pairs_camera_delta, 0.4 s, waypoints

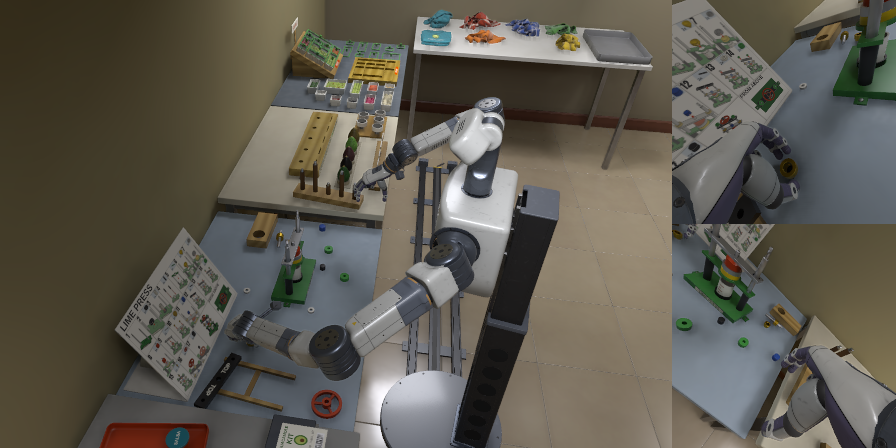R 130 -96 1981, -2 76 65, -100 -5 3, 81, tips 15 -1 124, 24 95 125, 6 95 125, -10 40 66, -21 39 59. L -263 352 1653, 15 68 72, 66 47 -58, 38, tips 15 -19 124, 24 -73 125, 6 -73 125, -10 -40 66, -21 -39 59. Base. Camera 2088, 2 -79 -62

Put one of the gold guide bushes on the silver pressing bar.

R: position x=+0 y=+0 z=+0 grip=-1 thumb thumb_x=+0 thumb_y=+0 thumb_z=+0 index index_x=+0 index_y=+1 index_z=+0 middle middle_x=+0 middle_y=+1 middle_z=+0 ring ring_x=+0 ring_y=+0 ring_z=+0 little little_x=+1 little_y=+0 little_z=+0 | L: position x=+0 y=+7 z=+5 rotation rx=+0.0 ry=-0.1 rz=+0.1 grip=-11 thumb thumb_x=+0 thumb_y=-4 thumb_z=+0 index index_x=+0 index_y=+6 index_z=+0 middle middle_x=+0 middle_y=+8 middle_z=+0 ring ring_x=+0 ring_y=+0 ring_z=+0 little little_x=+0 little_y=+0 little_z=+0 | base forward=+0 left=+0 turn_left=+0.0
